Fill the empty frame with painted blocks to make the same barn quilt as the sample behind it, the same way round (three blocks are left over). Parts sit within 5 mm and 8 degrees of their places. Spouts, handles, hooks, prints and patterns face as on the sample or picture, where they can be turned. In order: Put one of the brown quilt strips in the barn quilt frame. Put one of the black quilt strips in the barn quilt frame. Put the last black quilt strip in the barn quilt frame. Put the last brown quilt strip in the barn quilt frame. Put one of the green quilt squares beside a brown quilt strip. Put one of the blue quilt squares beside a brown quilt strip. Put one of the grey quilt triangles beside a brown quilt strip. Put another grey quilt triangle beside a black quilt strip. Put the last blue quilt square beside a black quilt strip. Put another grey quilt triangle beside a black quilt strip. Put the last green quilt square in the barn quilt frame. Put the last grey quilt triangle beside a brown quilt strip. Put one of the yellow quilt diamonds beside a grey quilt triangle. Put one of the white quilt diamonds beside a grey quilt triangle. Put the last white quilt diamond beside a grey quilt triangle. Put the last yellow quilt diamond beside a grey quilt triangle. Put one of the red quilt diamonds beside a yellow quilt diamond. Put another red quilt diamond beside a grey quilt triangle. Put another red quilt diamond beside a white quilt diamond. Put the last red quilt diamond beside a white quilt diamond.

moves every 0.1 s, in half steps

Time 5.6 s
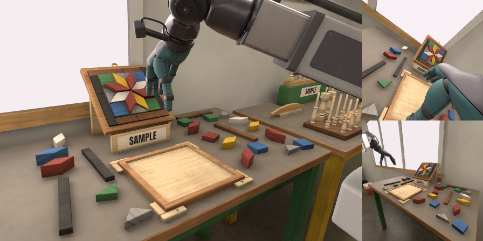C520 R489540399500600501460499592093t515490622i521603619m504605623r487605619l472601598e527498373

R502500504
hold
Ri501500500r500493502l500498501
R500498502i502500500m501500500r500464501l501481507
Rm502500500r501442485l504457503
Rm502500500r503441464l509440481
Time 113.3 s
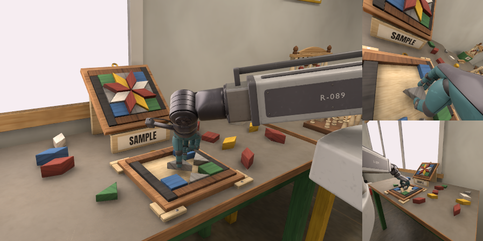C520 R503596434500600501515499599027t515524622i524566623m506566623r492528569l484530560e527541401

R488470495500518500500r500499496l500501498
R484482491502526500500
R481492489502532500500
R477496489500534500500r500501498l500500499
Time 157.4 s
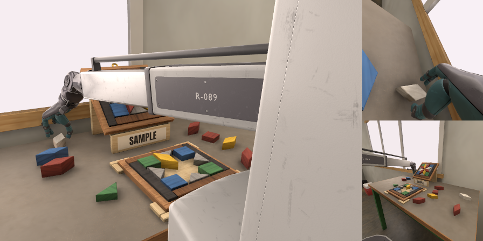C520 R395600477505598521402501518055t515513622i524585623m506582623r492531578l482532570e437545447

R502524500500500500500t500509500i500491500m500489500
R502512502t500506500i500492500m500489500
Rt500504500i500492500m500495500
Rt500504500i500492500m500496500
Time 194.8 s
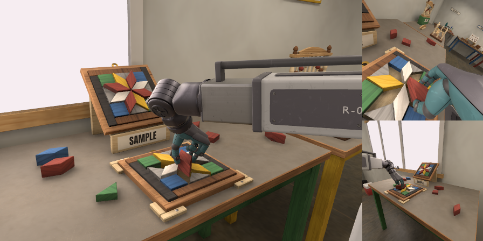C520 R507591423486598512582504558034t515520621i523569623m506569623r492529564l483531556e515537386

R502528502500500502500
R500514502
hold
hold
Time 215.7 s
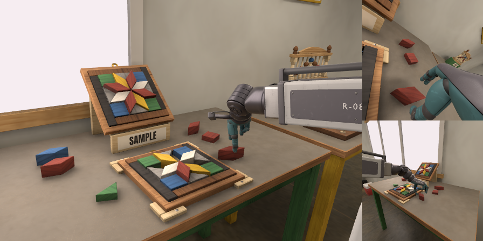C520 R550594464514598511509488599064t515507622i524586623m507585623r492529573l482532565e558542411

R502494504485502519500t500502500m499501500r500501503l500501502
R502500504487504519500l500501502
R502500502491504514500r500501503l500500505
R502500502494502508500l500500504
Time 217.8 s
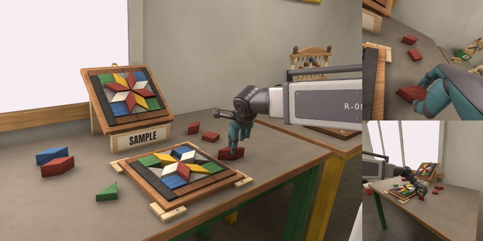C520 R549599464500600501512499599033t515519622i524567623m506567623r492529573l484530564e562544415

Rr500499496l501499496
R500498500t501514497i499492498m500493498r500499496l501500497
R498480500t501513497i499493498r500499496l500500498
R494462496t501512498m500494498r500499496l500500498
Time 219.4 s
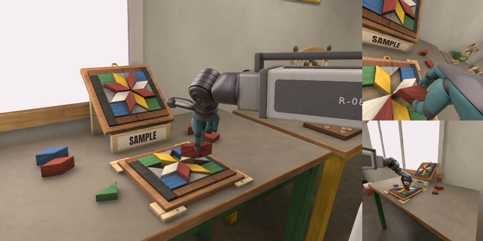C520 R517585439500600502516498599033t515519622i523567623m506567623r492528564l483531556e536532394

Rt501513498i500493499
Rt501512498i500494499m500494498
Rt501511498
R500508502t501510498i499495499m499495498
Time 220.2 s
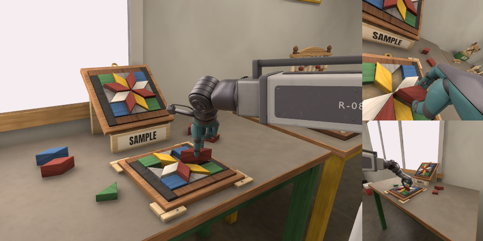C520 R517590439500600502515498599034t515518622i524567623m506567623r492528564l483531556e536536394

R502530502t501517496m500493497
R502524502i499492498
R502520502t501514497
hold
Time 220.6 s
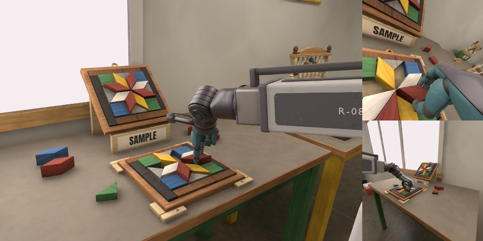C520 R517596439500600502515498599033t515519622i524567623m506567622r492528564l483531556e536540395

R500502502t501515497m500492498
hold
hold
R502502504t501512498i499494499m500494498
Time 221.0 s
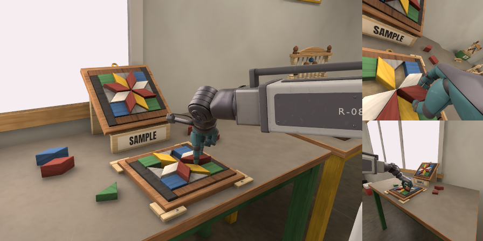C520 R517596439499600502515498599033t515519622i524567623m506567623r492528564l483531556e535541395

Rt500504499i500498499m500498499r500500499
Rt500499500i500501500m500501500r500500501
Rr499500500
Rt500499500i500501500m500501500r500500499
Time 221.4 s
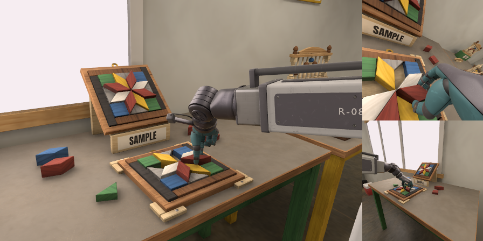C520 R517596439499600501515499599036t516518622i524569623m507569623r492528565l483531557e535541395

Rt500499500r500500499
R500500502t500496500i500503500m500503500
R500494502t500493500i500508500m500508499r500500503l500500503
R496480500t499489500i500512500m500512500r500501506l500500505
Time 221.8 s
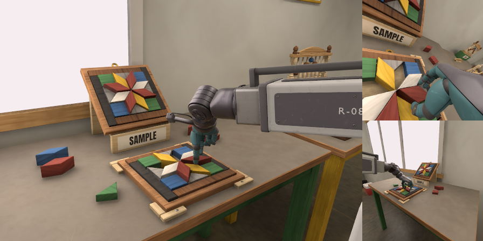C520 R517595439499600502515499599047t516513622i524575623m507575623r492528567l483531558e535540395

R490466500500496500500t499491500i500513500m500513500l500501510
R472470499500488500500t500496500l500500505
R450480498500480500500r500501503
R430490497500474500500t500502500r500501503l500500505
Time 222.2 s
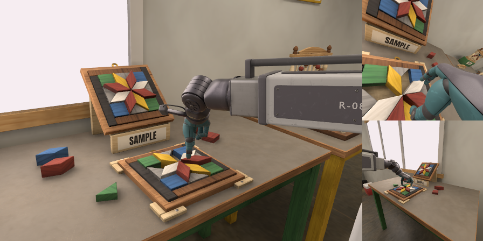C520 R508589438500600502505498600064t515507622i524585623m507585623r492530573l482531564e532536394

R416496494498468500500t500502500
R410498494498466500500r499501503
R408498494500464502500r499501503l500501502
R406498494500464502500l500501502
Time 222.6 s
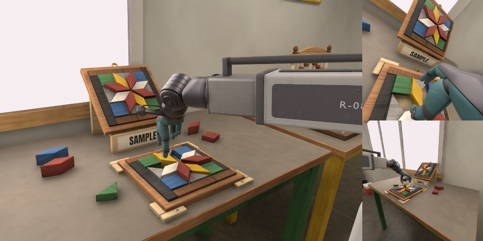C520 R488589437500600501479499598062t515509622i524585623m507586623r491531577l482531569e520535395

R406500492500464502500
R404502492500462502500l500501502
R406502492498462500500
R408502492498464500500
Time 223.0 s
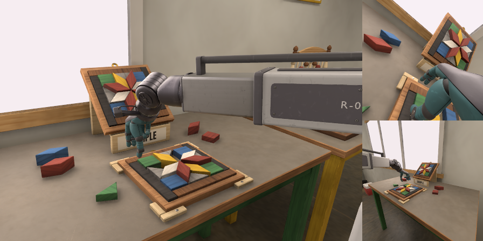C520 R467589434501600500453500588062t515509622i524585623m507586623r491532578l482532570e506536398

R406504494500464502500
R406506494500464502500
R404506492498464502500
R406506492498464502500
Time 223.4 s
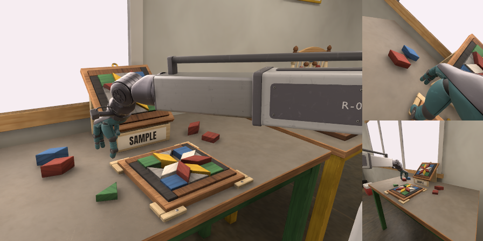C520 R446590432501600500431500572062t515509622i524585623m507586623r491532578l482532570e491537402

R408506494500464502500
R408508494500464502500
R406510494500464502500
R410510494500466500500
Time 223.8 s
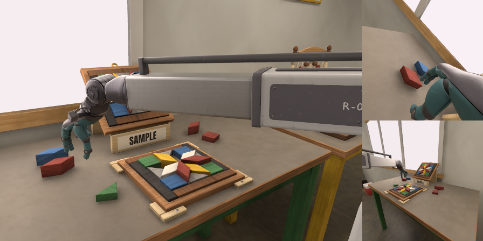C520 R425592431501600501414500551062t515509622i524585623m507586623r491532578l482532571e475538407

R418510494498468500500
R436508495498474502500
R454506498500482502500
R478502499500492502500
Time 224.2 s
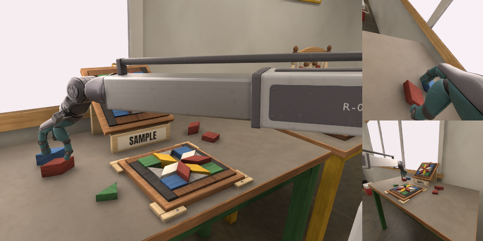C520 R412594430501600501407501536062t515509622i524585623m507586623r491532578l482532571e462540411

R494500500
hold
hold
R502514502t500503500i500496500m500496500
R502528502t500507500i500493500m500493500
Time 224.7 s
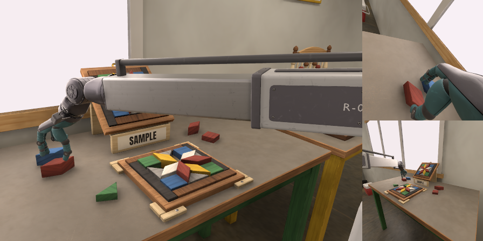C520 R412595429500600501407500536060t515509622i524585623m507585623r491532578l482532571e461541411

R500528502t500510500i500490500m500490500
R500520502t500510500i500489500m500490500
Ri500495500m500495500
R502502502t500505500i500495500m500495500
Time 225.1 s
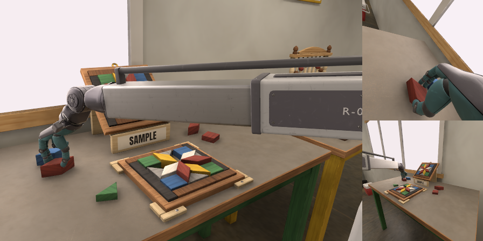C520 R412600430500600501407500536038t515520622i524573623m507573623r491532578l482532571e461546411

Rt500505500i500496500m500496500
Rt500495500i500499500m500499500
Rt500501499i499497500m500497499r500499498l501500499
Rt501508497i499495499m499495498r500499496l502499496
Rt501512497i499493499m499493498
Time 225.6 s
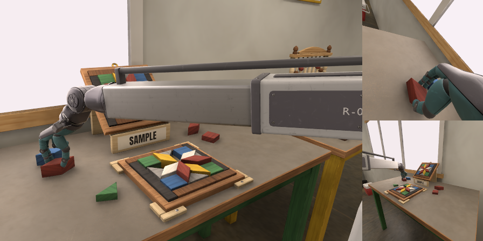C520 R412600430500600501407500536035t515520622i523570623m506570623r491531577l482532569e461546411

Rr500499496l502499496
Rt501514497i499490498m500491498r500499496l502499496
Rr500499496l501499496
Rt500514497r500499496l501499496
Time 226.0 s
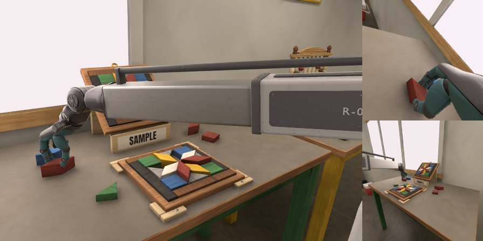C520 R412600430500600501407500536033t515521622i523569623m506569623r491530573l484530564e461546411

Rr500499496l501500497
Rr500499496l501500498
R502498502r500499496l500501498
hold
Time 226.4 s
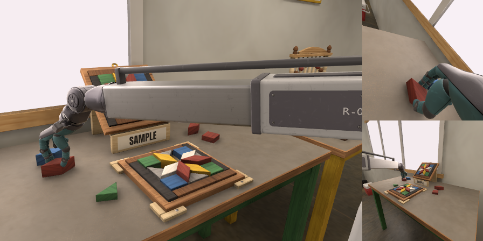C520 R412600430500600501407500536033t515520622i523569623m506569623r492528568l484530559e461546411

Rr500500496l500501499
hold
hold
R504478502i500492499r500500497l500500499
R512460501
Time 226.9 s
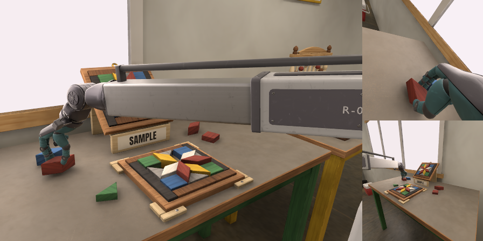C520 R412597430500600501407500536033t515520622i524569623m506569623r492528566l483531557e461544411

R532460503500506500500
R552468504500512500500
R574476503500516500500
R590480504500520500500
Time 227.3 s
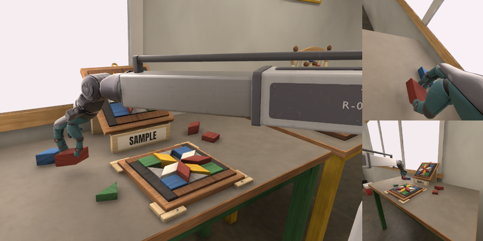C520 R425590430500600501411500545033t515520622i524568623m506569623r492528565l483531556e471538409

R600482506500522500500
R600482506500522500500
R602484506500522498500
R602486506500522498500
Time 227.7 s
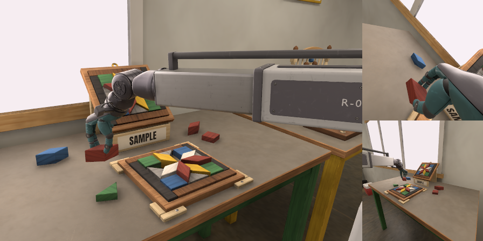C520 R447587431500600501419499559033t515520622i524568623m506569623r492528565l483531556e491535404

R602488504500524498500
R602490506500524498500
R602492506500522500500
R602494506500522500500
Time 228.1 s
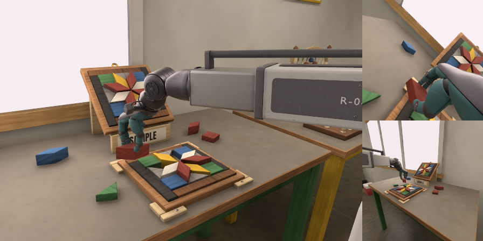C520 R470585431499600501431499572033t515520622i524568623m506569623r492528565l483531556e510532400

R596496506500522498500t502515496r500501498
R586498506500520498500
R570500505500516498500
R552500504500510498500
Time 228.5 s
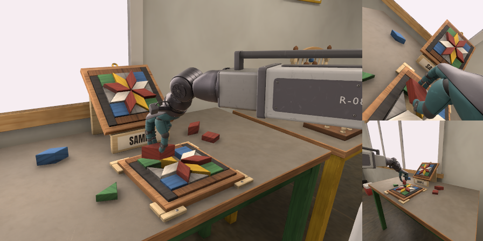C520 R487584432500600501441499581033t515521622i524569623m506569623r492529564l483531556e525532396

R528500503500506498500
hold
hold
hold
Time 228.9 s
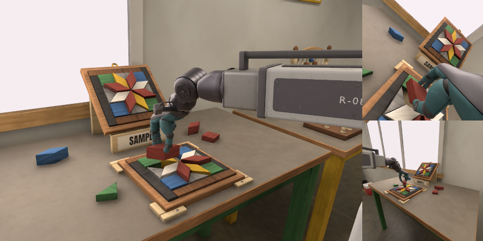C520 R489584432501600501443500582033t515521622i524569623m506569623r492529564l483531556e528532396

R494508502500498500500
R490514500502496500500
R492520500
R498522500
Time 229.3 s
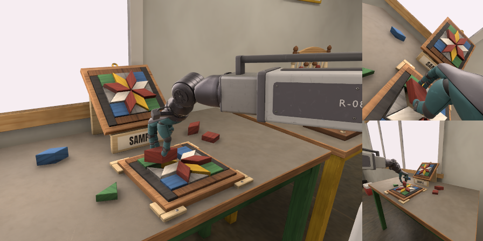C520 R488587432501600502441499581033t515521622i524569623m506569623r492529564l483531556e527534395

R500520502
R500514502
R502508502
R504502502
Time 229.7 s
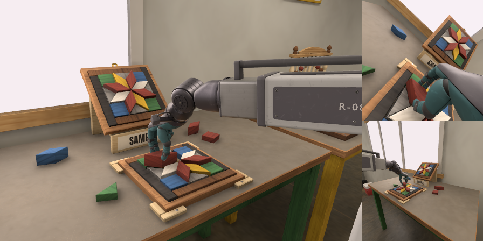C520 R487591432501600502441499581033t515521622i524569623m506569623r492529564l483531556e526537395

R506500504
R508500504
R508500504
R508500502500502500500
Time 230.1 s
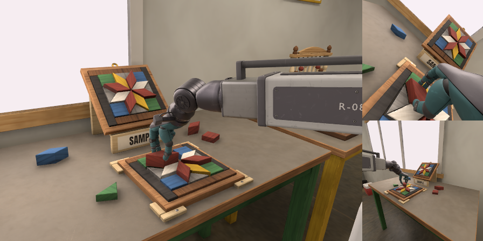C520 R489591432501600502441499581033t515521622i524569623m506569623r492529564l483531556e528537396

hold
hold
hold
R502502502
R502506502
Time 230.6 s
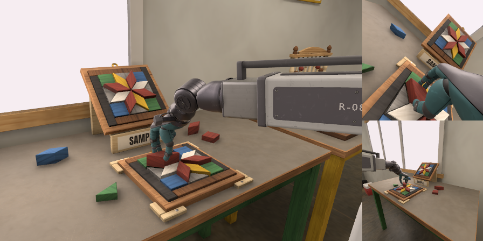C520 R489591432501600502442499581033t515521622i524569623m506569623r492529564l483531556e528537395

R502508502t502515497i498491498l501500501
R502510502
R500514502
R500514502
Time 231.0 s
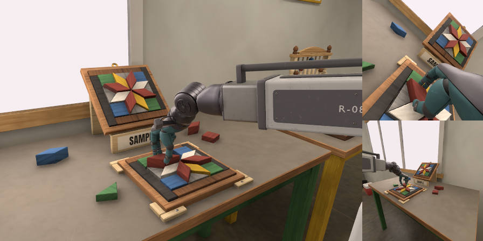C520 R489594432501600502442499581033t515520622i523568623m506568623r492529564l483531556e528539395

R502512502
R502508502
hold
hold
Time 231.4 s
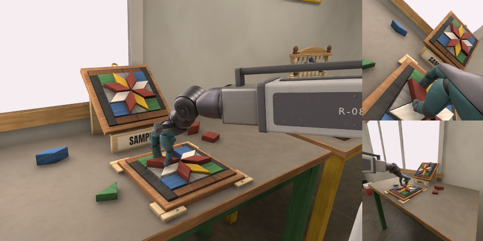C520 R489595432501600502442499581033t515520622i523568623m506568623r492529564l483531556e528541395

hold
R500502502t501508499i500496500m500496499r500500499
Rt501500500i500501500m500499500r500500501l501500500
R502502502t500499500m500501500r499500500l499500500
Rr500500499l499500500
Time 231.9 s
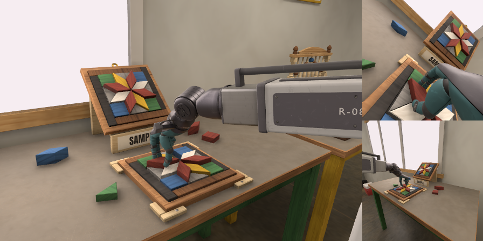C520 R489596432501600502442499581036t516519622i523570623m506569623r492529565l483531556e528541395

Rt500499500i500501500m500501500r500500499l501500500
Rt500498500m500501500l501500500
R500498502t499494500i500505500m500505500r500500501l501500501
R500494504t499490500i500510500m500510500r500500503l500500506
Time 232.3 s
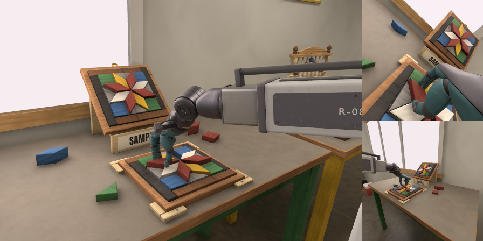C520 R489596432501600502442499581040t516517622i523572623m506572623r492529564l483531556e528541395

R504478508t499490500i500512500m500512500r499501510l500501510
R511464514t500493500i500510500m500511500l500500507
R521470531t500498500i500506500r499501506l500500506
R530482555t500501500r500501503l500500505
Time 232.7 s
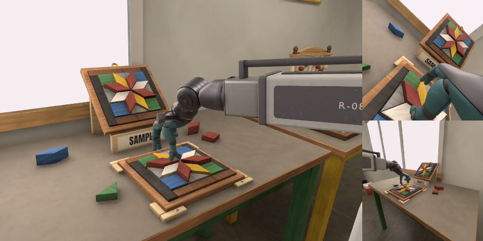C520 R492590435501600502442499581063t515507622i523585623m506585623r491530574l483531565e530536398

R541492574r500501503
R548496588r500501502
R548498596l500501502
R546500600500502500500
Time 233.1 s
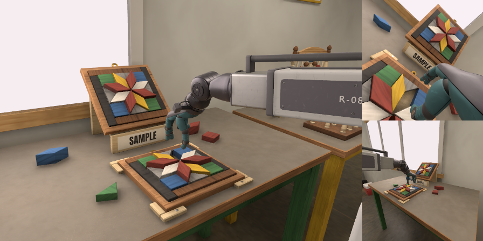C520 R501589453501600501442499581062t515509622i524586623m506586623r491531578l482531569e537535413

R545500602
R541502602l500501502
R537504602500500500500
R535506605
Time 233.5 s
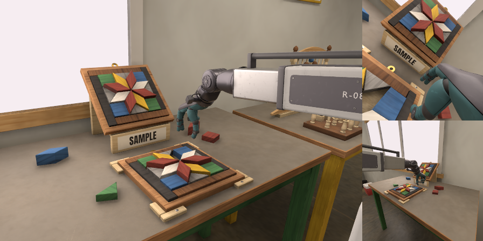C520 R510589475501600501442500582062t515509622i523586623m506586623r491531578l482532570e543536433

R531506605
R527508605
R525510605500502500500
R521510605
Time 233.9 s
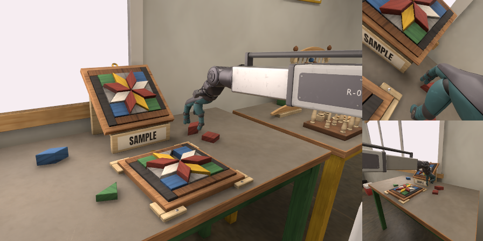C520 R516591498501600500443500582062t515509622i523586623m506586623r491531578l482532570e546538455

R516510601
R512510594
R507510574
R506508556
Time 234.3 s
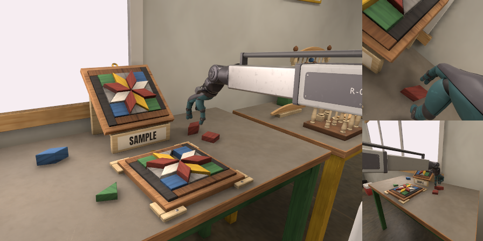C520 R519593518501600500443501582062t515509622i523586623m506586623r491531578l482532570e547540474

R503504530
hold
hold
hold
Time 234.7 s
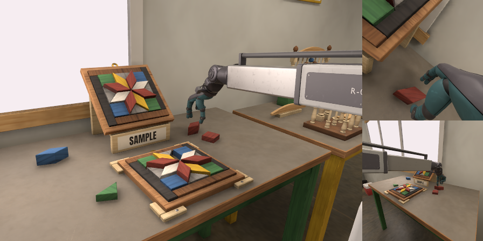C520 R519594522501600500443500582062t515509622i523586623m506586623r491531578l482532570e547540478

hold
hold
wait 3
R500514500t500503500i500499500m500496500
R500528500t500507500i500495500m500493500
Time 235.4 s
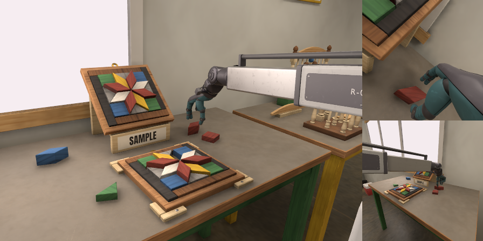C520 R519596521501600500443500582059t515511622i523585623m506584623r491531578l482532570e547541478

R500528500t500509500i500492500m500490500
R502520502t500509500i500491500m500490500
R502512502t500507500i500491500m500494500
Rt500505500i500493500m500494500
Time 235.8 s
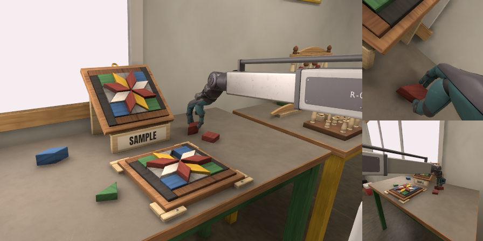C520 R519600522501600500443500582038t515521622i523574623m506574623r491531578l482532570e547546478

Rt500505500i500494500m500495500
Rt500501500
Rt500500499i500495499m500497499l501500500
Rt501506498i500493499m500495498r500499496l501500497
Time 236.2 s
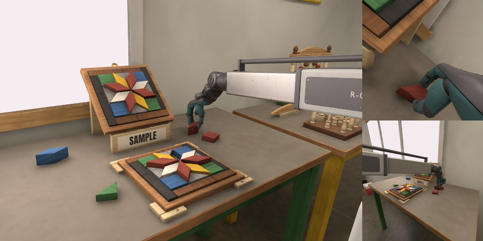C520 R519600522501600500443500582036t515520622i524570623m506570623r491531578l482532570e547546478

Rt501512496i499492498m500494497l502499496
Rt501513497i499494499r500499496l502499496
Rt501516496i499491499m499492498r500499496l502499496
Rr500499496l501499496
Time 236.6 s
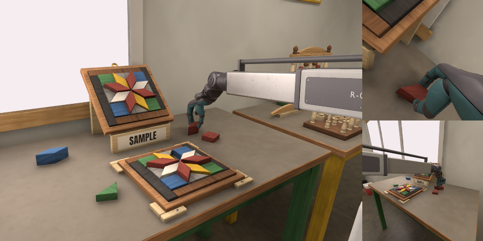C520 R519600522501600500443500582033t515521621i524569623m506569622r492530574l484531564e547546478

R500496500r500499496l501499496
R500480496r500499496l501500497
R498464490498496500500t502515497r500499496l500500497
R495462474498490500500r500499496
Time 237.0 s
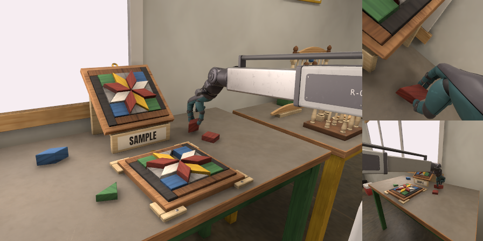C520 R519595520501600500441501581033t515520622i524568623m506569623r492529569l484530560e547542477

R488468454500486502500r500499496l500500498
R483476431500478502500m500493498r500500496l500501498
R478480415500474500500
R478482409500472500500
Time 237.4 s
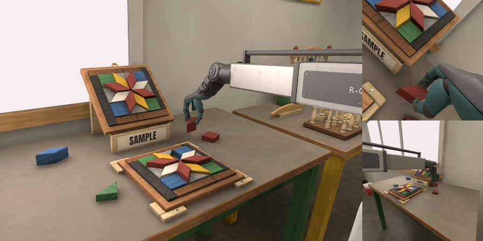C520 R514590504501600501429500570033t515520622i524568623m506569623r492529566l483531557e547537466

R478482405498470500500t501514497r500500497
R476484405498468500500
R476486405498468500500
R476488405498470500500
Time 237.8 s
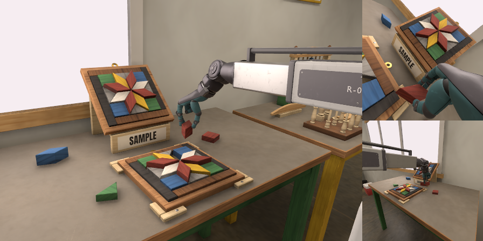C520 R509586483501600500414500552033t515520622i524568623m506569623r492528564l483531557e547534451

R476490405498470500500
R474492403498468502500
R476494405498468502500
R478498409498470500500
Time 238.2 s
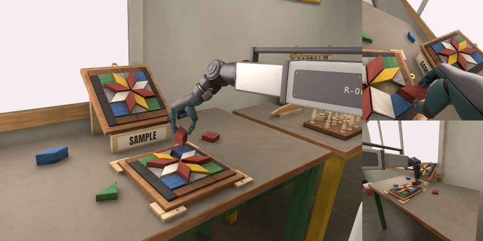C520 R503585461500600501405500530033t515520622i524568623m506569623r492528564l483531557e545532437

R480500419500474500500
R483500437498480500500
R488502454498484500500t502513497m500494498
R493502476
